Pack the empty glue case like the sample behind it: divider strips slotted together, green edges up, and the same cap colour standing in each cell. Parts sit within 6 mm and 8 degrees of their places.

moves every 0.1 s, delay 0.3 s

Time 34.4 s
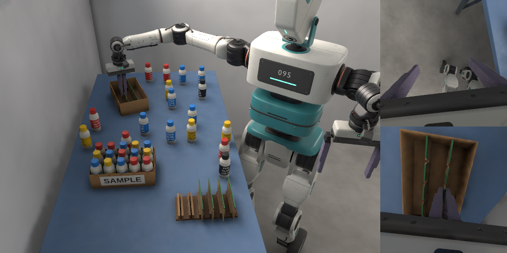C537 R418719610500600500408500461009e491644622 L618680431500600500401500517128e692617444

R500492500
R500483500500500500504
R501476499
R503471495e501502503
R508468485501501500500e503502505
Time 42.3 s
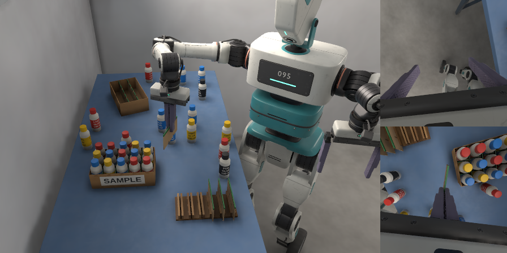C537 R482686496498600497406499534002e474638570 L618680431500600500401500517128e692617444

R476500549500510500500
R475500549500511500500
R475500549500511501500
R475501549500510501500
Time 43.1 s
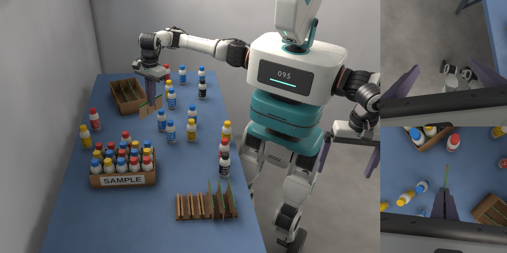C537 R460686539496600496422499562002e483643610 L618680431500600500401500517128e692617444

R475502549500511501500
R475503549500510501500
R476504549501510500500
R476504548501510501500
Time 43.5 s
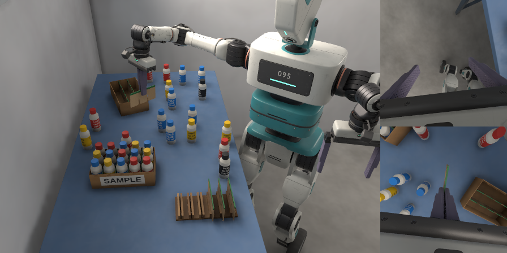C537 R449686561496600496433500574002e491645622 L618680431500600500401500517128e692617444

R475506548500511501500e509503508
R475507548500511501500e507504506
R476510546500510501500e505503504
R479513542500508501500
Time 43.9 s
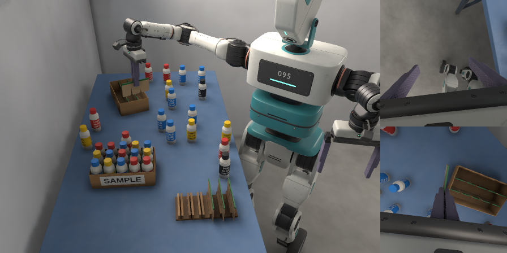C537 R438688583495600497445500583002e497647628 L618680431500600500401500517128e692617444

R485515530500506501500
R491515517501504501500
R496509506
hold
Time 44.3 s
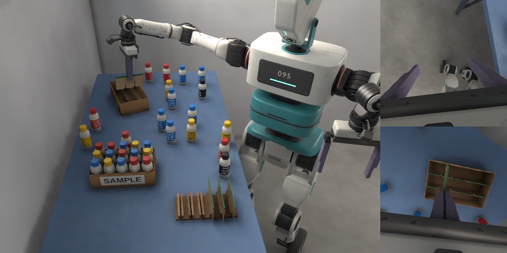C537 R428692603494600496458501591002e499648630 L618680431500600500401500517128e692617444

hold
R500504500
R499509500
R499511500
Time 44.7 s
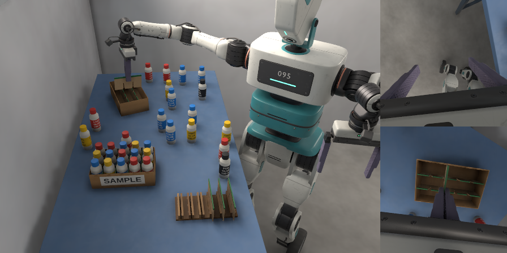C537 R426696607493600497461500592002e500648631 L618680431500600500401500517128e692617444

R500509500
R501507500
R501506500
R501505500500500498500
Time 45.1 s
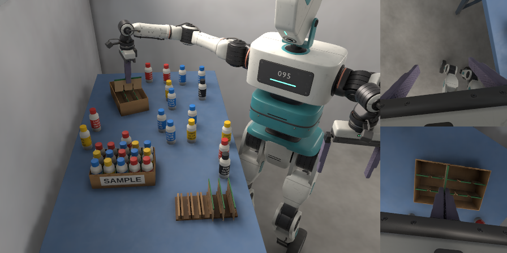C537 R426700608493600497461500592002e500648631 L618680431500600500401500517128e692617444

R499505500501500497500
R498508499502500496500
R498512499502500496500
R498516500502500497500
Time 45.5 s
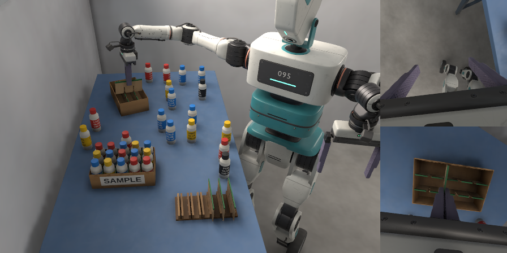C537 R426702608494600497461500592002e501648631 L618680431500600500401500517128e692617444

R499519500
R500520499
R500520500
R500517500e503505501
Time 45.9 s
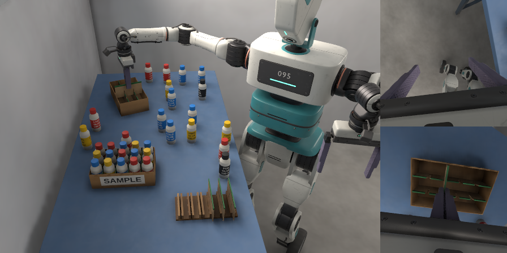C537 R425708607500600500461500592002e497647628 L618680431500600500401500517128e692617444

R500512500
R500508500
R500505500500500500510
R500502500
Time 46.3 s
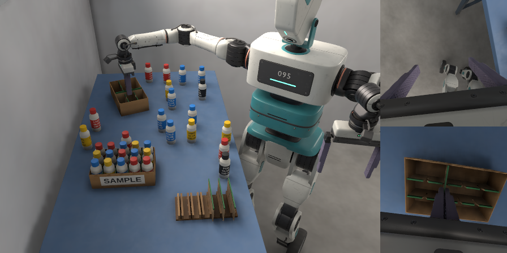C537 R425716607500600500461500592002e497648628 L618680431500600500401500517128e692617444

hold
hold
hold
hold
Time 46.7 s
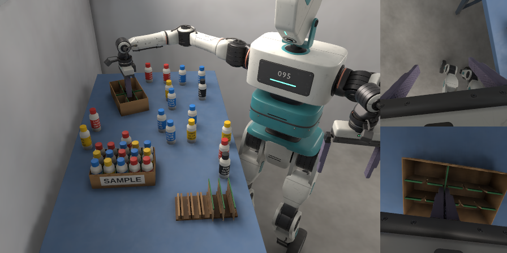C537 R425719607500600500461500592010e497648628 L618680431500600500401500517128e692617444

hold
R500491500
R500480499
R503468495500499500500
R506460489500498500500
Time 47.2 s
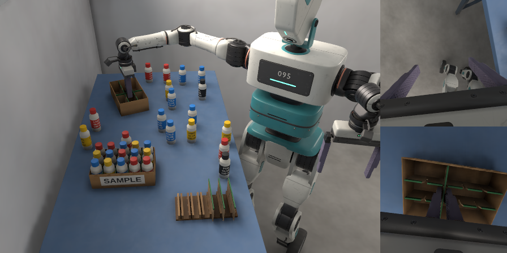C537 R425719607500600500461500592012e497648628 L618680431500600500401500517128e692617444

R513462477500495500500
R519470465500493500508
R523483458500491499500e499502498
R526494454500490499500e497503497
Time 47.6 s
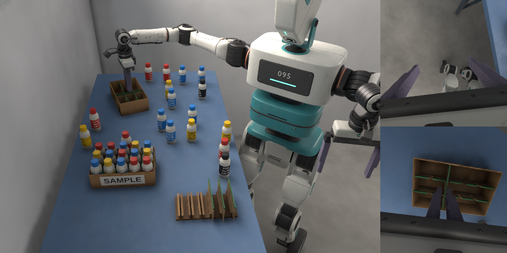C537 R426705605500600500460500592012e498647628 L618680431500600500401500517128e692617444

R526499453500490499500
R527500453500490499500
R527500452499490499500
R527500452499490499500
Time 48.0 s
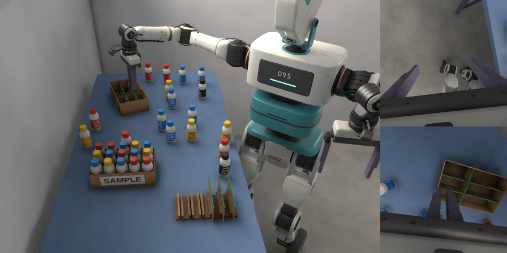C537 R436697588499600500448499586012e497647628 L618680431500600500401500517128e692617444

R527501452499490499500
R526501452499490500500
R526500453499490500500
R527500453500490499500
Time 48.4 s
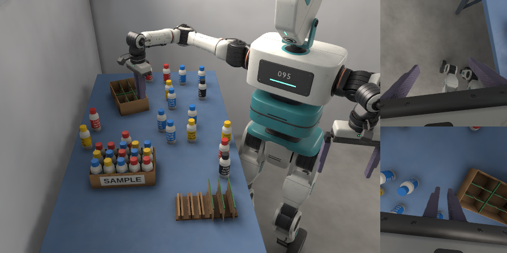C537 R448697567500600501436499577020e493646624 L618680431500600500401500517128e692617444

R526500453500490499500
R526500453499490499500
R527500453499490500500e484494465
R526500453499490500500e485491462
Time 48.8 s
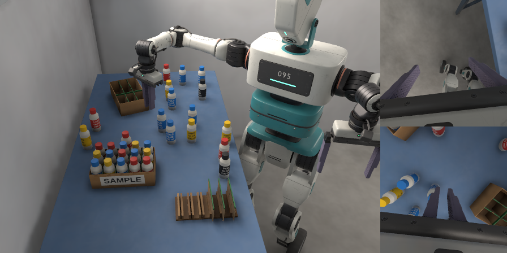C537 R460697546499600501425499566020e486645614 L618680431500600500401500517128e692617444

R526500453499490500500
R526500453500490500500
R526500453500490499500
R526500453499490499500
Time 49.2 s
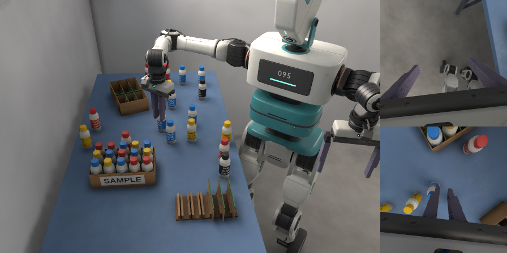C537 R471697525499600500416499554020e478642599 L618680431500600500401500517128e692617444

R527500453499490500500
R526500453499490500500
R526500453499490500500e504495452
R526500453499490500500e508493452
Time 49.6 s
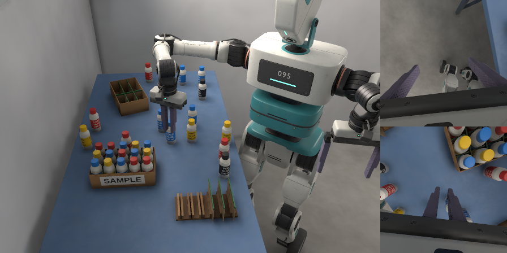C537 R483697504500600501408500540020e474640578 L618680431500600500401500517128e692617444

R526500454499490500500
R526500453499490500500
R526502453499490500500
R526503453499490500500
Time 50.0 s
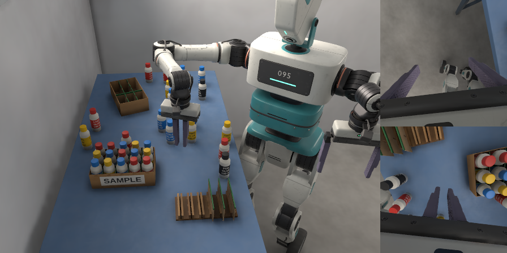C537 R495697483500600500403500525020e475638555 L618680431500600500401500517128e692617444

R526505453499490500500
R526507454499490500500
R524511457499491501500
R521515461499492501500
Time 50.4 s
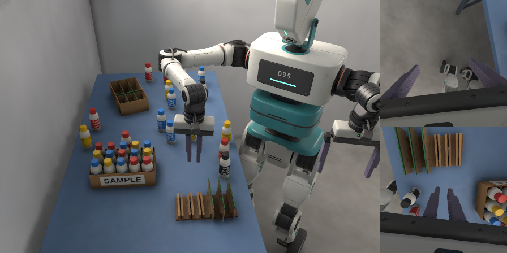C537 R506698463500600500401500510020e484637534 L618680431500600500401500517128e692617444

R514517473499494500500
R507517486499497500500
R501511494
hold
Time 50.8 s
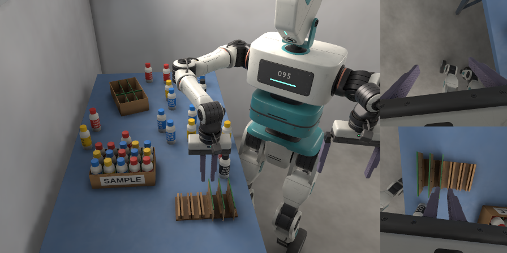C537 R517702444500600501400500496020e498639516 L618680431500600500401500517128e692617444

R500500500
hold
R500501500
R500506500
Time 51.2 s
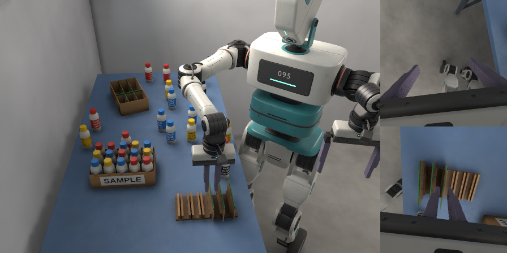C537 R519707440500600500400500493020e501642513 L618680431500600500401500517128e692617444

R500512500
R500517500
R500519500
R500517500
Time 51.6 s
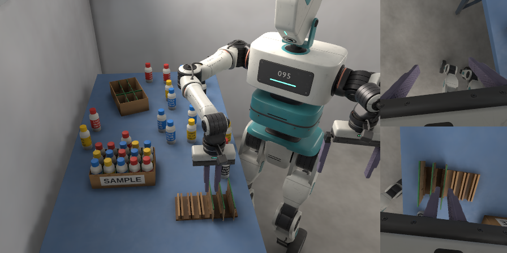C537 R519708440500600500400500493020e501642513 L618680431500600500401500517128e692617444

R500514500
R500507500
hold
R500500500
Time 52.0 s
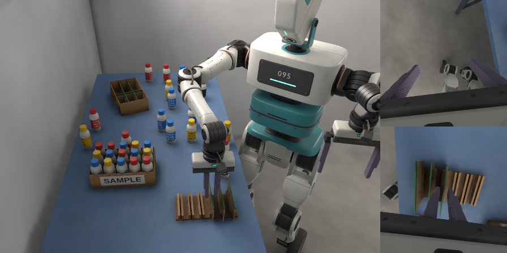C537 R519716440500600500400500494020e501646513 L618680431500600500401500517128e692617444

R500500500500500500480
hold
hold
hold
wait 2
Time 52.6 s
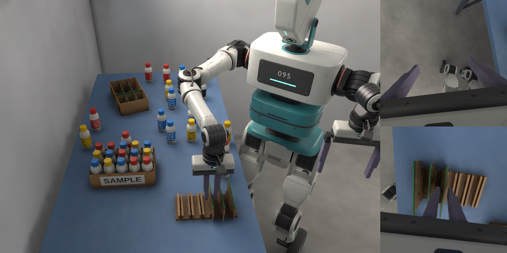C537 R519718440500600500400500493020e501647513 L618680431500600500401500517128e692617444

hold
hold
R500491500
R500480500
R499467502
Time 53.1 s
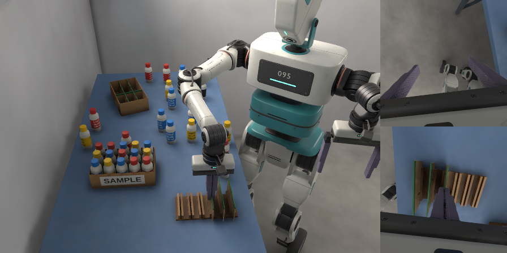C537 R519718440500600500400500493002e501647513 L618680431500600500401500517128e692617444

R498458504
R494453509500502500500
R491453516500504500500
R485462527500505500500
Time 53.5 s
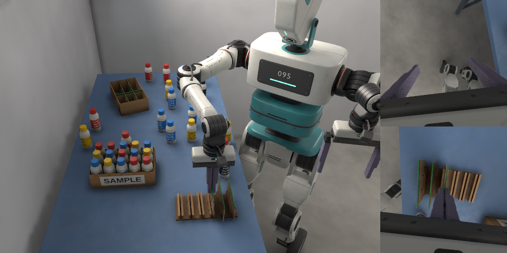C537 R519707440500600499400500493002e500643513 L618680431500600500401500517128e692617444

R480473536501507500500
R477486543501508500500
R476495546501509500500
R475499546500510500500
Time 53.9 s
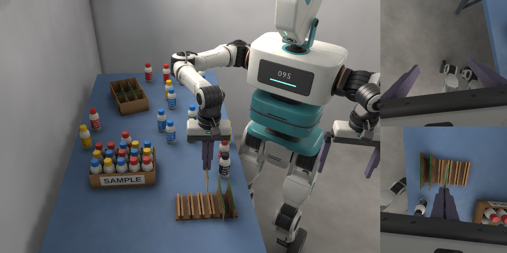C537 R514689449499600499400499500002e495634520 L618680431500600500401500517128e692617444

R474500546500510500500
R474501547501509500500e481501548
R475501547501509500500
R475501547500509500500
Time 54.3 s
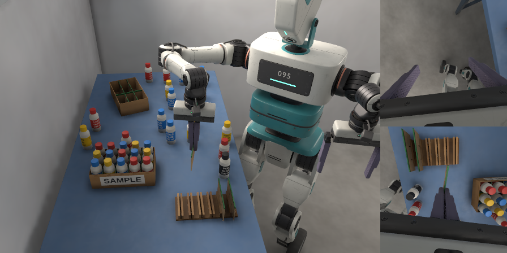C537 R503686469499600498401499514002e482633538 L618680431500600500401500517128e692617444

R474500546500509500500
R474500546501510500500
R475500547501510500500
R475500546500509500500
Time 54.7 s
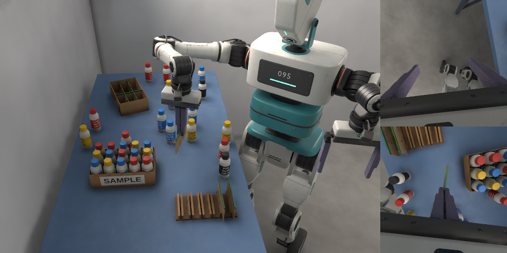C537 R492686490498600497404499527002e475634560 L618680431500600500401500517128e692617444

R474500546500509500500
R474500547500509500500
R475500546500509500500
R475500546501509501500
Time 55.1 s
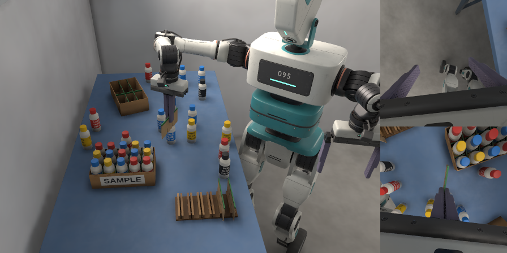C537 R480686510498600497409499541002e474637582 L618680431500600500401500517128e692617444

R474500546501509501500
R474500546500509500500
R475500547500510500500
R475500546500510501500
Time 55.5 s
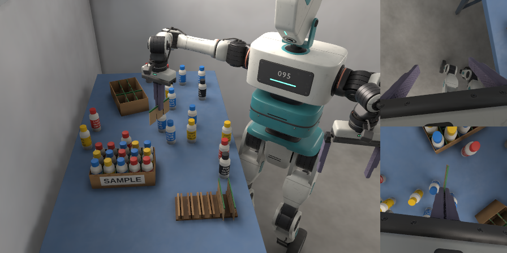C537 R469686531497600497416499554002e479641602 L618680431500600500401500517128e692617444

R474500546500509501500
R474501546500509501500e517509522 Le500500500
R475501546500509501500e515510517
R475501546500509500500
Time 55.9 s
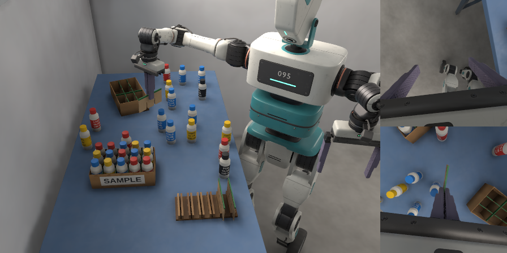C537 R458686551496600496424499565002e488644617 L618680431500600500401500517128e692617444

R475502546500509500500
R475503546501510501500e512497513
R474503546501510501500e511491512
R474503546500509501500
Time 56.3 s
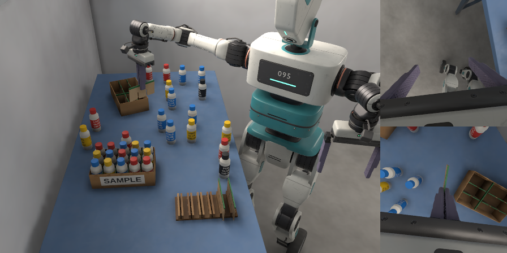C537 R447686572496600496434500575002e495648626 L618680431500600500401500517128e692617444

R474504546500509502500
R474506546500509502500
R475507545500509501500
R476510542500509501500
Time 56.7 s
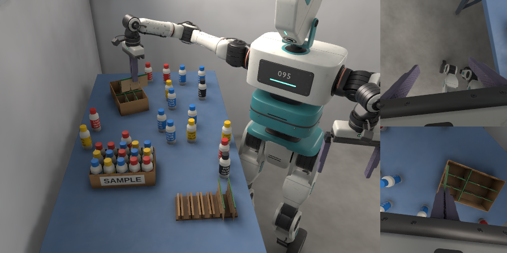C537 R435688593495600496446500584002e500646630 L618680431500600500401500517128e692617444

R478513538500508501500e495501497
R484515526501505501500e496502497
R490514515501503501500e498501500
R495509506e500500501
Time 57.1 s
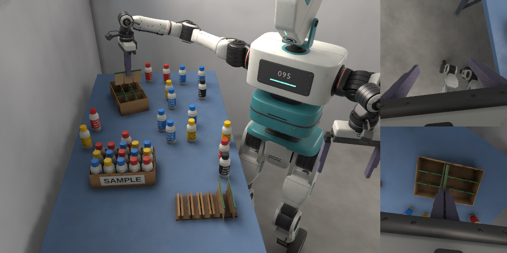C537 R425692612494600496458501591002e500645631 L618680431500600500401500517128e692617444

Re500500500
hold
hold
R500504499
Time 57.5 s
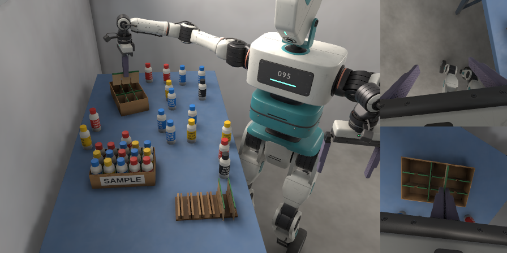C537 R421696618493600497461500592002e499645630 L618680431500600500401500517128e692617444

R500509499
R500510500
R500510500
R501508500
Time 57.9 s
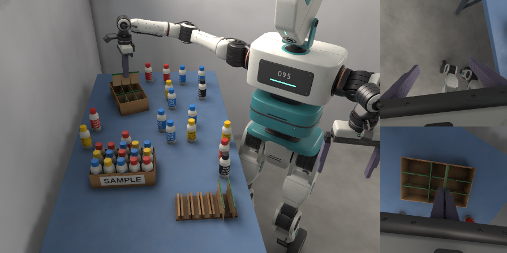C537 R421698618493600497461500592002e499645630 L618680431500600500401500517128e692617444

R502505500
R501504500500500498500
R499506499501500496500
R497509499502500496500
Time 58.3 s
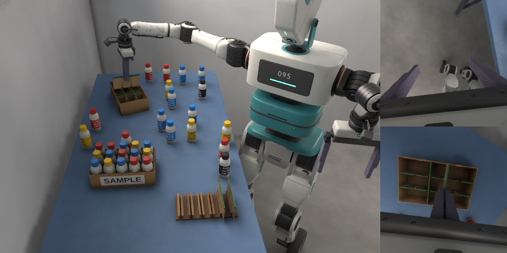C537 R422702618493600497461500592002e500646630 L618680431500600500401500517128e692617444

R497512499503500496500
R499516500
R500519499
R500520501
